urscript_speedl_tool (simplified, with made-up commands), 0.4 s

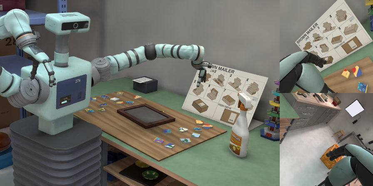R -298 366 1175, 1 100 -1, 81 -1 -59, 81, tips 13 -10 103, 18 89 104, 3 90 105. L 350 572 1909, 0 100 0, -44 0 -90, 81, tips 13 10 103, 18 -89 104, 3 -90 105. Base. Camera 874, 2 32 95, 100 -5 0

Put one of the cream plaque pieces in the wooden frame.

right: speedl(in_tool([-0.001, 0.011, 0.004, 0.01, 0.00, 0.00]), a=5)
right: rq_move(0)
right: set_thumb([0.000, 0.000, 0.000])
right: set_index([0.000, 0.000, 0.000])
right: set_middle([0.000, 0.000, 0.000])
left: speedl(in_tool([0.009, 0.003, 0.004, 0.00, -0.01, 0.00]), a=5)
left: rq_move(0)
left: set_thumb([0.000, 0.000, 0.000])
left: set_index([0.000, 0.000, 0.000])
left: set_middle([0.000, 0.000, 0.000])
set_base([-0.018, 0.013, -0.058])
